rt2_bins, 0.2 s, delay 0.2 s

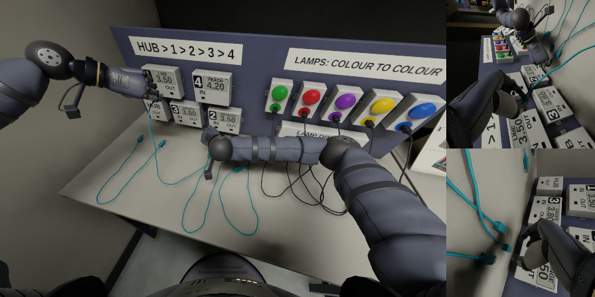R 583 22 865, 63 -40 -66, 53 85 0, 18, tips 15 24 124, 15 70 125, 6 43 74, -10 41 66, -21 39 59. L 581 225 1070, 72 -19 -67, 26 97 0, 4, tips 16 -33 124, 17 -59 125, 6 -45 63, -11 -42 56, -22 -42 51. Base. Head 0 48. Camera 129 0 1323, 67 0 -74, 0 -100 0

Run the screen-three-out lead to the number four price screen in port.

0 127 126 128 127 128 149 206 128 128 128 128 128 128 128 128 128 128 128 128 128 128 128 128 128 128 128 128 128 255 128 128 128 128 128 128 128 128 128 128 128 128 128 128 128 128 128 128 128 128
